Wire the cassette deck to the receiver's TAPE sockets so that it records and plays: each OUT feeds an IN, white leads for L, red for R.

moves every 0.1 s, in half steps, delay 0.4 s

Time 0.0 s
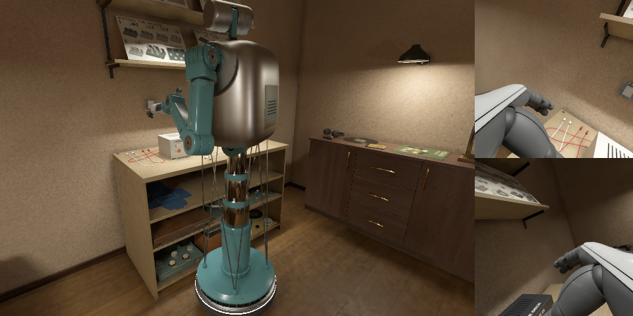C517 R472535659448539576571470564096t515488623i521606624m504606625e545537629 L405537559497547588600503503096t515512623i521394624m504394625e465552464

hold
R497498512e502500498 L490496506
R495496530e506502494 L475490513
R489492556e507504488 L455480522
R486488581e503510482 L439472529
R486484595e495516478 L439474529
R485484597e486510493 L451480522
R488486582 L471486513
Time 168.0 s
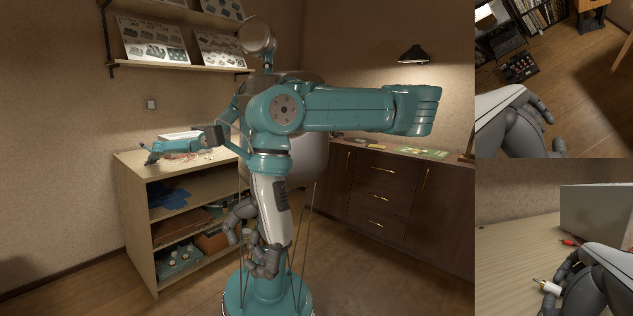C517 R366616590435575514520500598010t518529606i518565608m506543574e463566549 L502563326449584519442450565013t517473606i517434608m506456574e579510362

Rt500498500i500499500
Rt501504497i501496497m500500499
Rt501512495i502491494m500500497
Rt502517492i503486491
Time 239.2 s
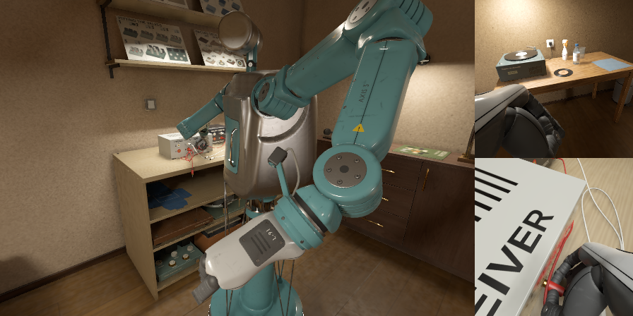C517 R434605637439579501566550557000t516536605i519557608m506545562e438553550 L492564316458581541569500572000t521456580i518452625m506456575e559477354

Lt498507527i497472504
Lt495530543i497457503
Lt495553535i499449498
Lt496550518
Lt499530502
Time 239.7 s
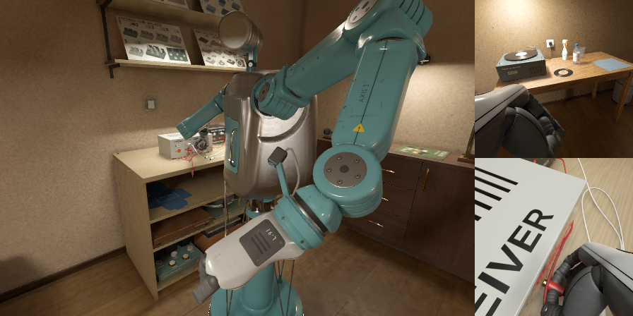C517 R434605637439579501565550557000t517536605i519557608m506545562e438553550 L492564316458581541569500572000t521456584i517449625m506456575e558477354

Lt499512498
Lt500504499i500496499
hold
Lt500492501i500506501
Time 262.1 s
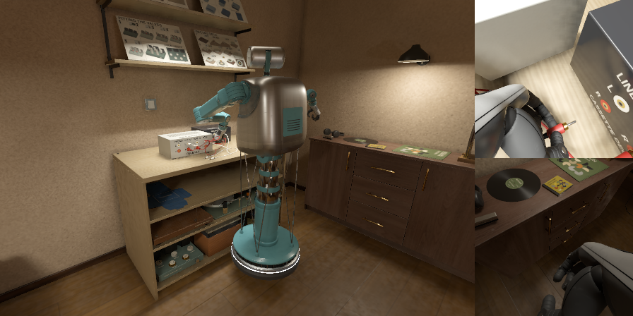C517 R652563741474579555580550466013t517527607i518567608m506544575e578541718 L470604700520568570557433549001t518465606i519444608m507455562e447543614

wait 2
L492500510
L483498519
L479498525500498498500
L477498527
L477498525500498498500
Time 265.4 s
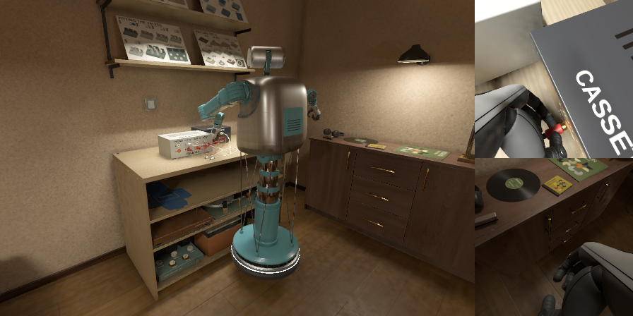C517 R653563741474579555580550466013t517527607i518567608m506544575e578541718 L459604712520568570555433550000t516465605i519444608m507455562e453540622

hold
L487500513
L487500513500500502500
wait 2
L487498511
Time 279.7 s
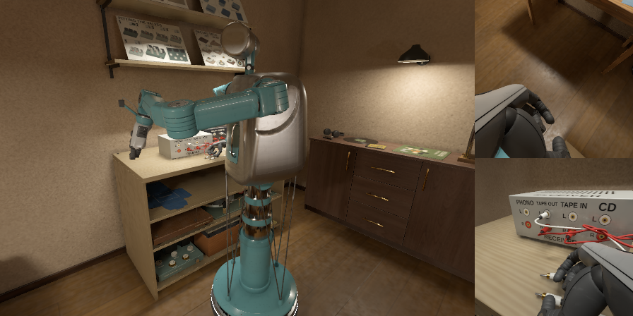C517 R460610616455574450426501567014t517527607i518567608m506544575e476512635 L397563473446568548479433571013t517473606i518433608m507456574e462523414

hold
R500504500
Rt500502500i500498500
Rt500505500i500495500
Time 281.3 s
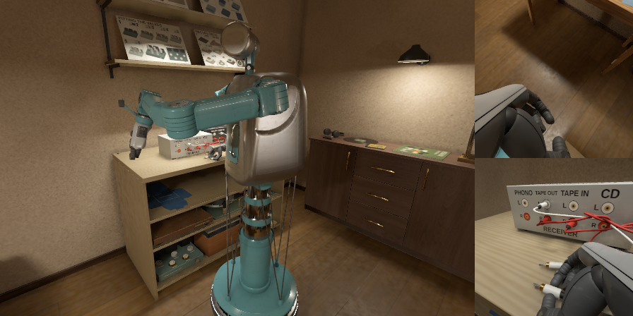C517 R460616616456574450426500567006t518528606i519555608m506544574e478517635 L397563473446568548479433571013t517473606i518433608m507456574e462523414

R500498500t501514493i503486491m500500497
R498484500i502485490m500500497
R500472500m500500497
R500464502t500507495i502489492m500500497
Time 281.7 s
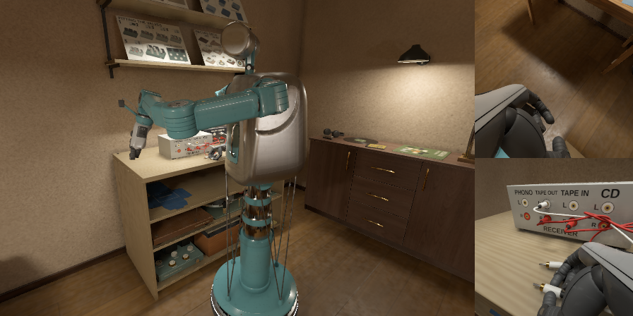C517 R460616616456574450426501567003t519532606i520555608m506545572e478517635 L397563473446568548479433571013t517473606i518433608m507456574e462523414

R502458504t500504497i502491494m500500497
R506452508t500502497i500492494m500500497
R511442513i498492494m500500497
R521426521t501503497m500500497
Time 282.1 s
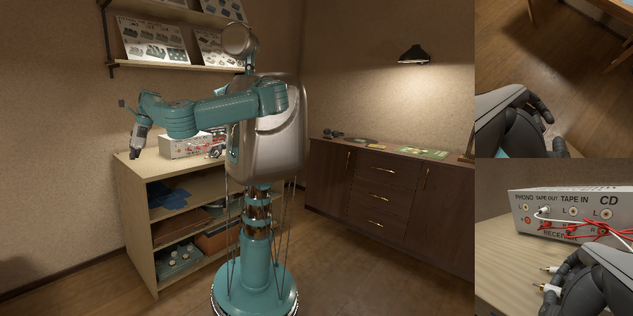C517 R460612616456575450426501567002t518533606i519555609m506545569e477514635 L397563473446568548479433571013t517473606i518433608m507456574e462523414

R525412529i502491494m500500497
R526404533t500506497i502490494
R526404533t500507496i503488492
R524404533500502502500t500509495i503487491
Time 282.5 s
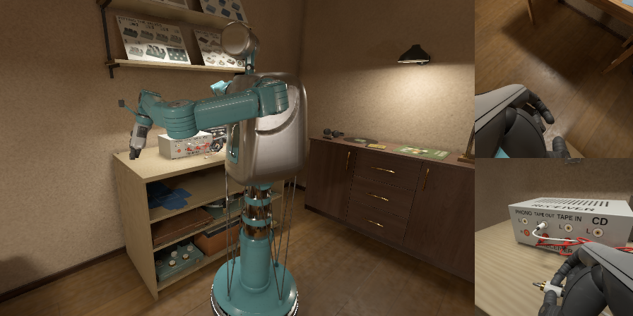C517 R463598619456575450426501567002t518533606i519555608m506545565e470503633 L397563473446568548479433571013t517473606i518433608m507456574e462523414

R522408539498506500500t501510494i504485490
R514418547498516498500t501511493i504484489
R504434552498526496500e487458479
R494458552498534496500e489458479
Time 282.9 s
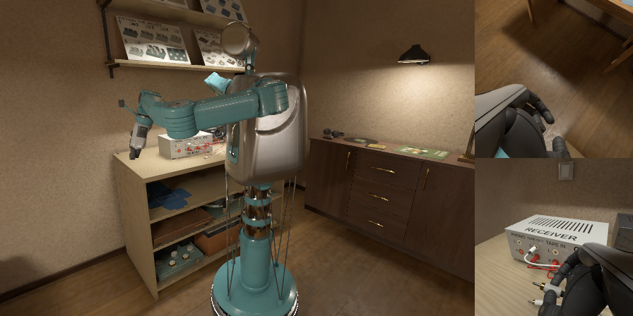C517 R468580625456575450426501567002t518534606i519556608m506545563e465495629 L397563473446568548479433571013t517473606i518433608m507456574e462523414

R486480547498536494500
R482492545498536494500t500509495i503486490m500501499
R480494543498536494500t500505496i503489492
R480494543498538494500t499502498i502491494
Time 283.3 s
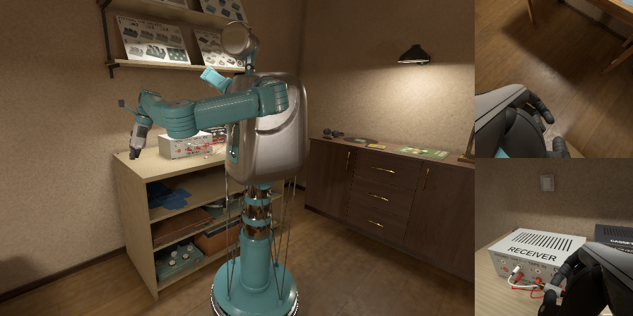C517 R469564635451575456436503577002t519534606i519556608m506545563e460487624 L397563473446568548479433571013t517473606i518433608m507456574e462523414

R480494543498538492500t499503498
R478496543500536492500t499505497i502489493
R478496541500536492500t500507496i503488492
R480494541498538492500t500508494i501486490
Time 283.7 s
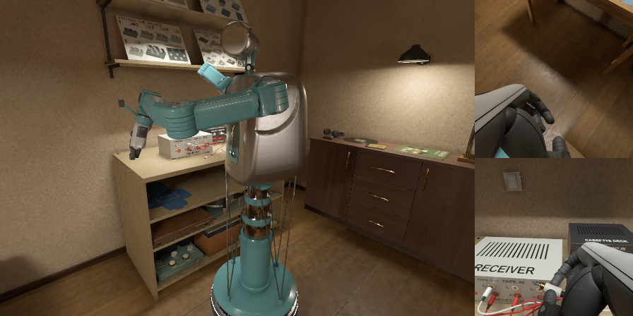C517 R465562646444577469459507591002t519534606i518556608m506546562e456481619 L397563473446568548479433571013t517473606i518433608m507456574e462523414

R480494543498538492500t501511493i499485489
R478496543498536492500i503484488
R478496543498536492500
R478494543500536492500
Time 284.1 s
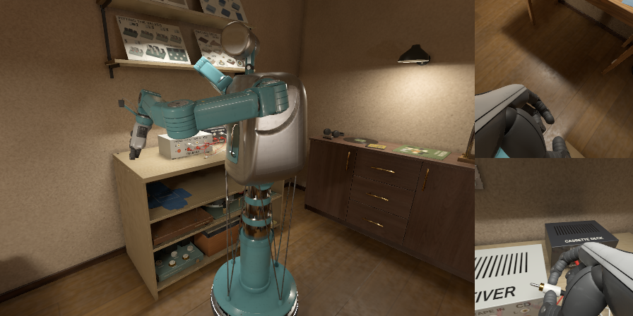C517 R461561655442580484486509599002t518533607i521555609m506546562e452475613 L397563473446569548479433571013t517473606i518433608m507456574e462523414

R478494543500536492500
R478494543498538492500
R478496543498538492500
R478496541498536492500
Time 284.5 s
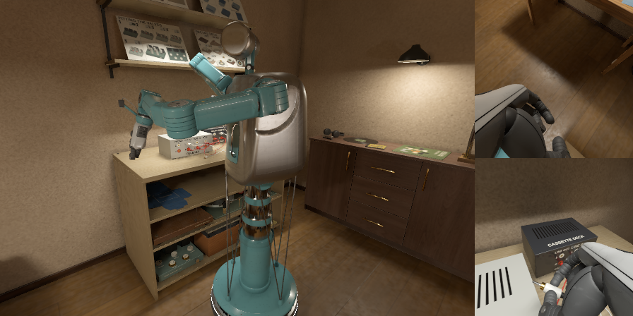C517 R456560665444583498513511598002t518534607i519555608m506546562e447471605 L397563473446569548479433571013t517473606i518433608m507456574e462523414

R480496537498532492500
R485494529500524494500
R489496520500516496500
R496498510500508498500
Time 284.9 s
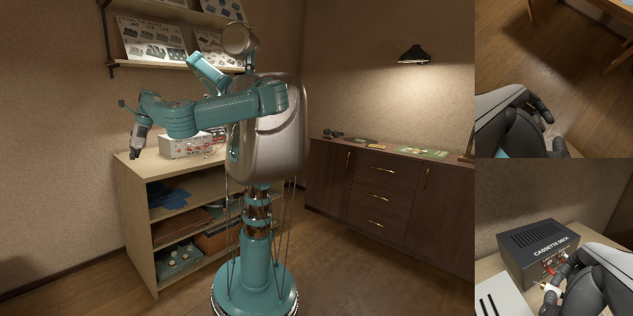C517 R452559675450586512540511591002t518534607i519555608m506546562e444470599 L397563473446568548479433571013t517473606i518433608m507456574e462523414

Rt501506496i503488492
R500500500t500502498i502492495
hold
B502499498
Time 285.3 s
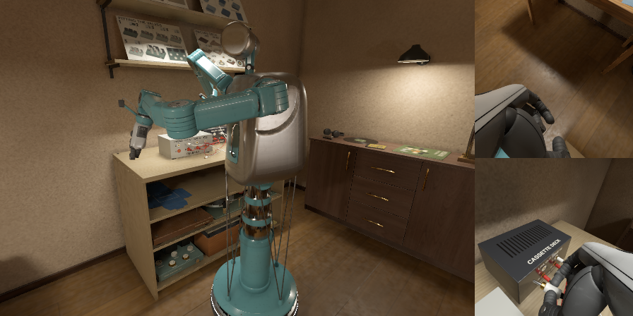C517 R449558681456588519554510583002t518534607i519555608m506546562e445467599 L397563473446568548479433571013t517473606i518433608m507456574e462523414

B509498487
B520496470
B531493454
R496502502500500498500 B539491444
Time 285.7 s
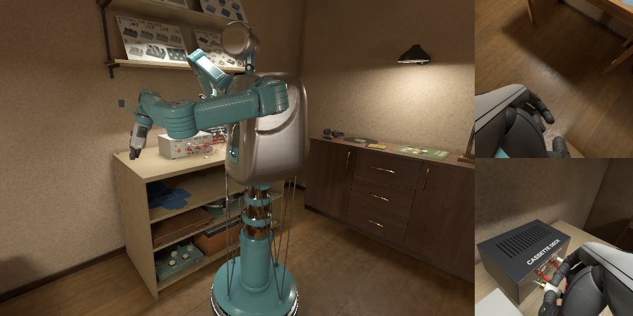C517 R449558681456588519555510583002t518533607i520555608m506546562e446467599 L397563473446568548479433571013t517473606i518433608m507456574e462523414

B542490441
B539490444
R500500500 B532492452
B522495467
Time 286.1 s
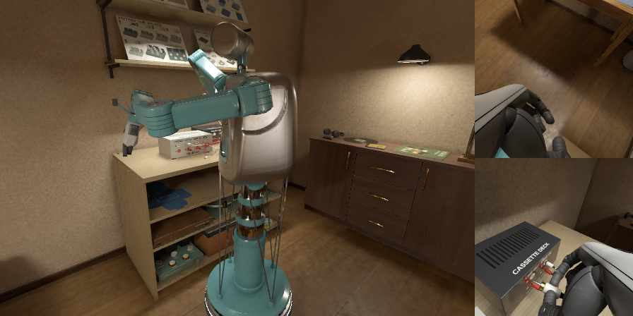C517 R458558688458588524563509577002t518533607i520555608m506546562e445467605 L384563486451568554487433573013t517473606i518433608m507456574e446523419

B510498485
hold
hold
hold
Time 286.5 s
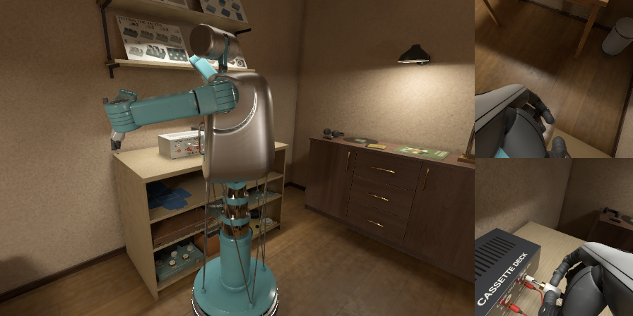C517 R470559697463588530575509566002t518533607i520555608m506546562e445467617 L365564510461569561498433574013t517473606i518433608m507456574e415523434

hold
hold
hold
R500514500498500498500
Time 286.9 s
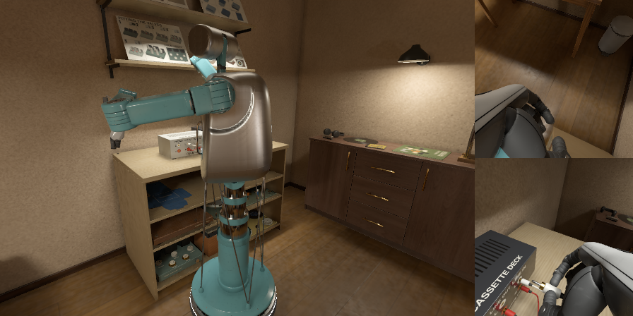C517 R472558697463588531576509565002t518533607i520555608m506546562e446467619 L365563512461568562500433574013t517473606i518433608m507456574e410523437

R496534502
R496558502496500496500
R496576502494500494500
R498582502494498494500
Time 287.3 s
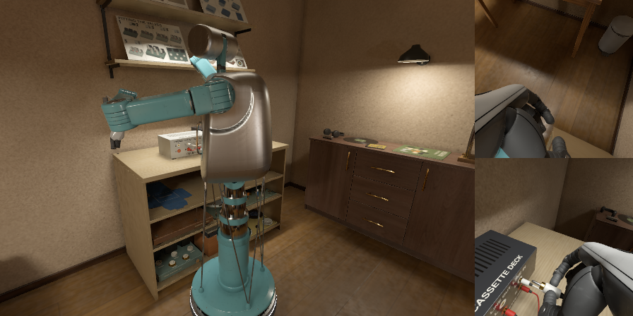C517 R472559697464588530576509565002t518533607i520555608m506546562e446467619 L364563512461568562500433574013t517473606i518433608m507456574e410523437

R498584502494498496500
R496584502494500496500t501504497i501491494
R496580502494500496500t501506496i501489493
R498564502494500496500t501508495i501488492
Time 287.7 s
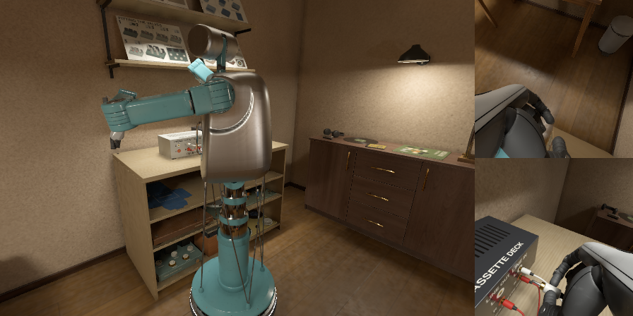C517 R471574698467591527576508565002t518533607i520555608m506546562e440481624 L364563512461568562499433574013t517473606i518433608m507456574e410523437

R500544502496500496500t501509494i501486490
R500522500i501487491
Rt500504497i500491494
Rt500502498i501492495
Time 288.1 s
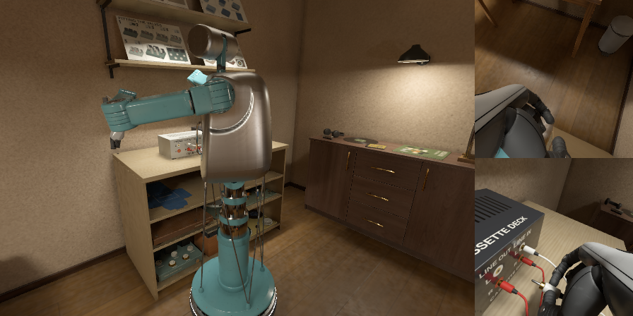C517 R471591698470593523576509564003t519533607i521555608m506546562e439494628 L364563512461569562499433574013t517473606i518433608m507456574e410523437

R500500500t500502497
R498500502
R489500512500498500500
R481500521498496500500
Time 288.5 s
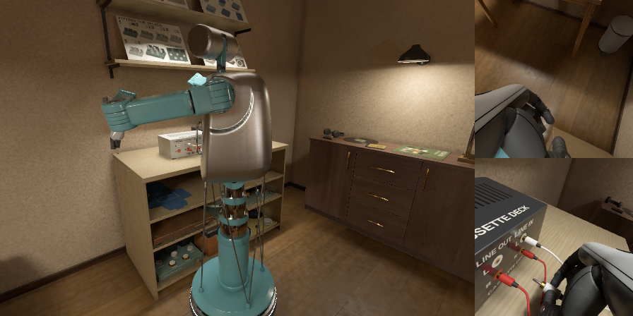C517 R471594698471593522576509564002t519533607i519555608m506546562e439497629 L364563512461568562499433574013t517473606i518433608m507456574e410523437

R475500529498496500500
R475498531498496498500
R473498531498494498500
R475498529
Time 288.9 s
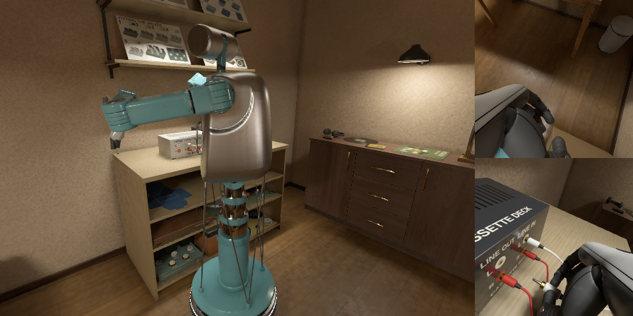C517 R469594699471593522575509565003t519533606i519555608m506546562e439497629 L364563512461568562499433574013t517473606i518433608m507456574e410523437

R483500521500498500500
R487500513
R490500510
R492500510
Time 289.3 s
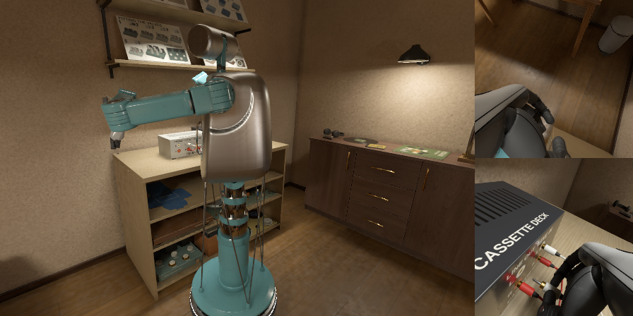C517 R463594706471594519573509568003t519533606i519555608m506546562e447494633 L364563512461568562500433574013t517473606i518433608m507456574e410523437

R492500510
R492500510
Rt500504497i502491494
Rt500506497i502489493
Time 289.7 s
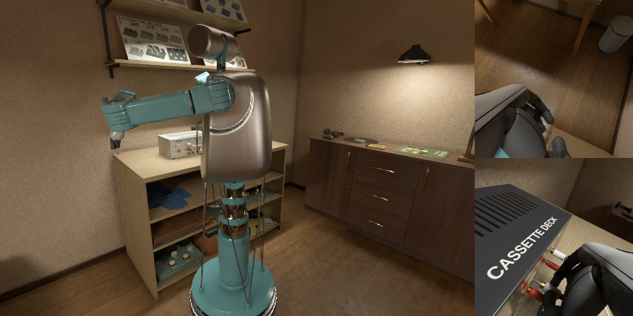C517 R461594709471594519573509568003t519533606i519555608m506546562e449494634 L364563512461568562499433574013t517473606i518433608m507456574e410523437

Rt500508496i502488492
Rt500509495i501486490
Rt501511493i503485489
R496500504i504484489
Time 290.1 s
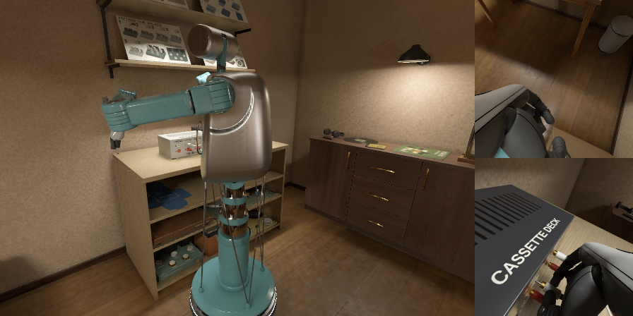C517 R460594710471594519573509568003t519533606i520555608m506546562e450494635 L364563512461568562500433574013t517473606i518433608m507456574e410523437

R490498508
R485498511
R485500511
R483498511
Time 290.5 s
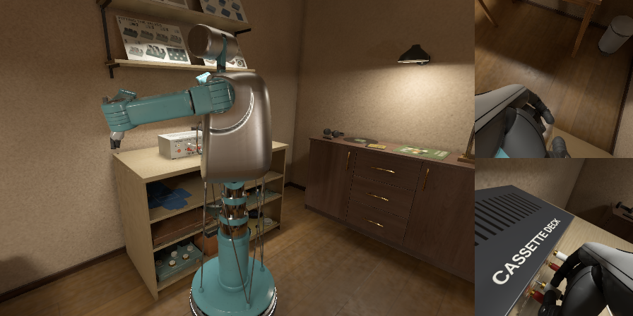C517 R460594710471594519573509568002t518533607i519555608m506546562e450494635 L364563512461568562500433574013t517473606i518433608m507456574e410523437

R483498513
R481498513
R483498513
R483498513
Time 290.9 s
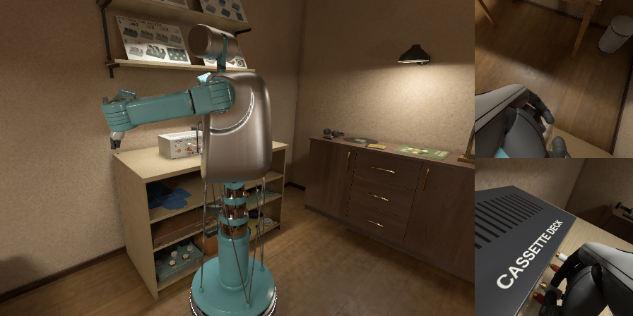C517 R459594711472594519573509568002t517534606i519555608m506546562e452494636 L364563512461568562500433574013t517473606i518433608m507456574e410523437

R483498513
R483498513t503512492i504485489
R483498513
R481498513
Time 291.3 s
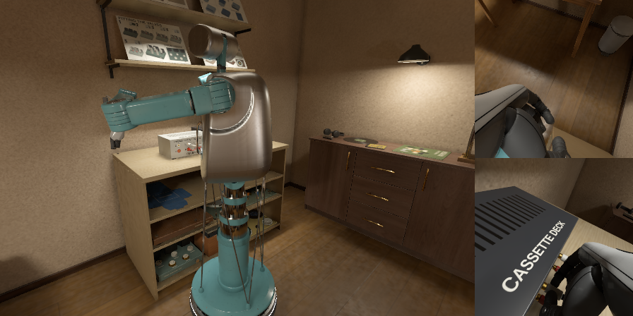C517 R458594712472594519573509567002t517534606i519555608m506546562e453495637 L364563511461568562500433574013t517473606i518433608m507456574e410523437

hold
hold
R481498513
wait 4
R483498513
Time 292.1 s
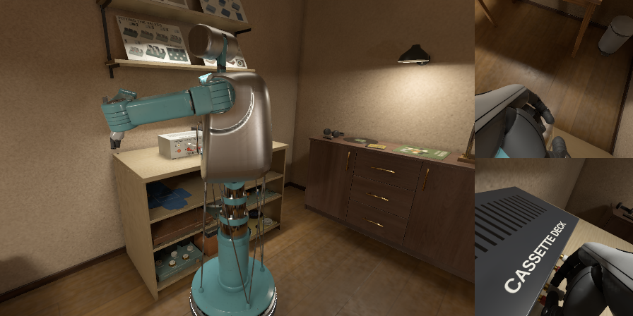C517 R458594713472594519573508567002t515534606i518556608m506546562e453495637 L365563511461568562500433574013t517473606i518433608m507456574e410523437

R488498507
R492498504
R494498500
R496498498
R498498498
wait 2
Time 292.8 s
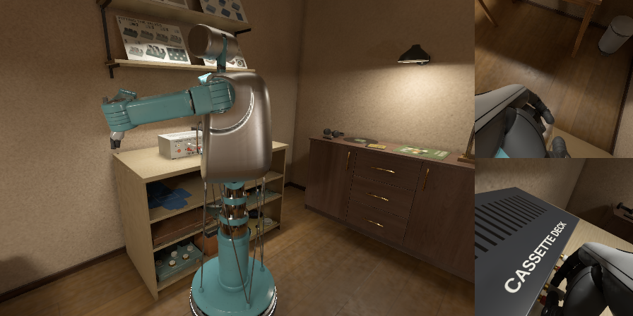C517 R458594713471594519573509568002t515534606i518556608m506546562e452495637 L364563512461568562499433574013t517473606i518433608m507456574e410523437

hold
R498498498
R500498496
R502498494
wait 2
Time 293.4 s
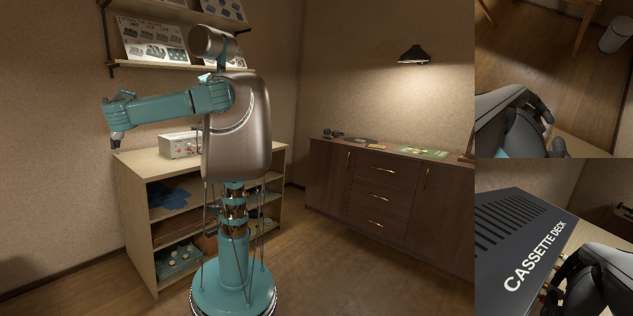C517 R458594712471594519573509568002t516534606i518556608m506546562e452495636 L364563512461568562500433574013t517473606i518433608m507456574e410523437

R500498498t501511493
Rt501509495i503488492
Rt500503499i501496498
R500498498t500499500i500501500
Rt500498500
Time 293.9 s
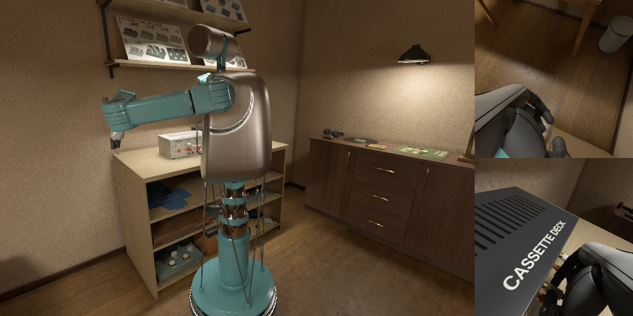C517 R458594712471594519573509568002t518534606i518556608m506546562e452494636 L364563512461569562499433574013t517473606i518433608m507456574e410523437

Rt501497501i500502500
Rt501497501i500502500
Rt500495500i499507499m500499502
Rt500495500i499509499m500498506
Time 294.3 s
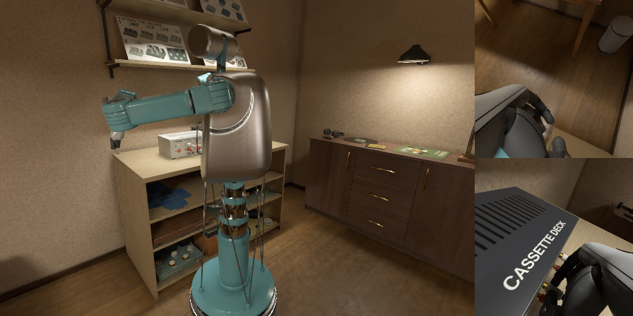C517 R458594712471594519573509568003t517534606i518557609m506546562e452494636 L364563512461568562499433574013t517473606i518433608m507456574e410523437

Rt499498499i499506499m500498507
Rm500498508
Rt500501500m500500506
hold
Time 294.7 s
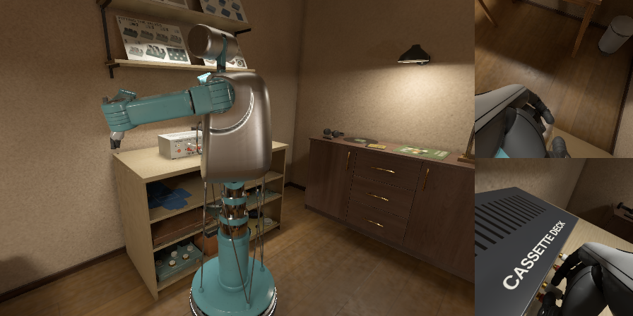C517 R458594712471594519573509568008t518530607i518560609m506545563e452494636 L364563512461568562499433574013t517473606i518433608m507456574e410523437

R500498500m500501502
R506486494
R515472487m500500501
R519460483
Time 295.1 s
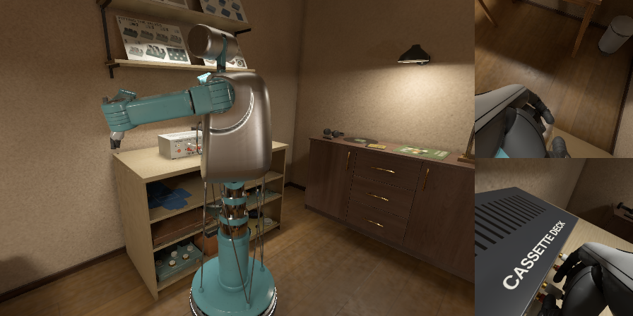C517 R458594712471594519573509568012t517528606i517566608m506543572e452494636 L364563512461568562499433574013t517473606i518433608m507456574e410523437

R519448481t500499500
R519430481
R517412479500498500500i500501500
R517406471500492500500
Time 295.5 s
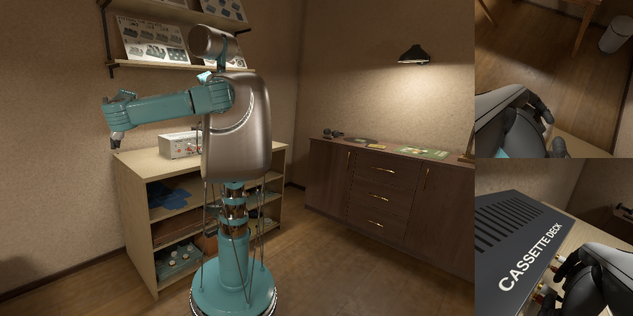C517 R459591711471594519573509568012t517528607i517566608m506544573e451491635 L364563512461568562499433574013t517473606i518433608m507456574e410523437

R516414461500484502500
R510442454500472504500
R506472450500466504500
R502492450500464506500
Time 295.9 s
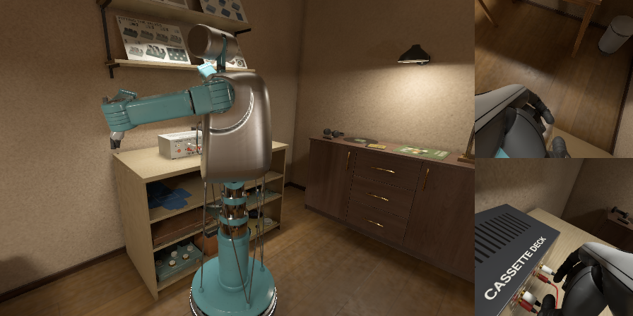C517 R463576706471594519572509568012t517527607i517566608m506543574e453477631 L364563512461568562499433574013t517473606i518433608m507456574e410523437

R500500450500462506500
R502502450502462506500
R502500452502462506500e486510499
R500500452502462506500e492508502
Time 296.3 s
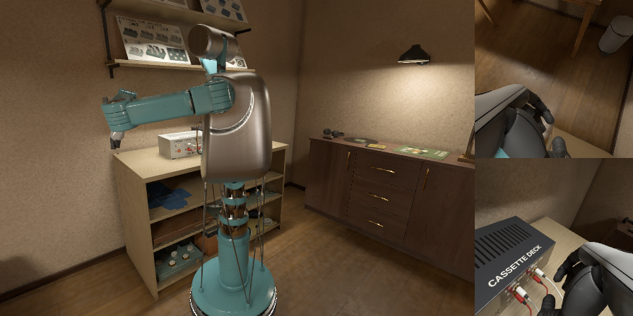C517 R466563695465593513556510582013t517527607i517567608m506543574e454464622 L364563512461568562499433574013t517473606i518433608m507456574e410523437

R500500450500462506500e506504506
R500502450500462506500e516500509
R500502450500462506500e518502511
R500502452502464508500e503514514
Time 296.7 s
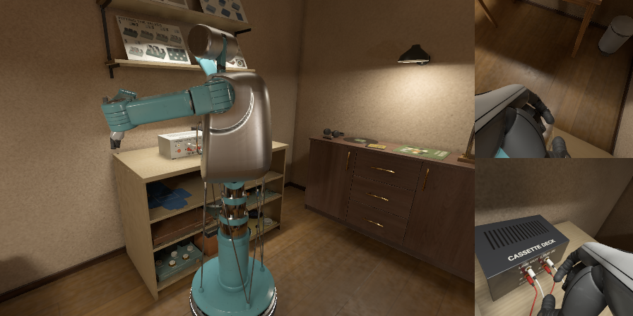C517 R466563686459591504534511594013t517527607i517567608m506543574e452464621 L364563512461568562499433574013t517473606i518433608m507456574e410523437

R500500452502464508500e497518514
R498500452500462506500
R500500452500462506500
R500500452502462506500
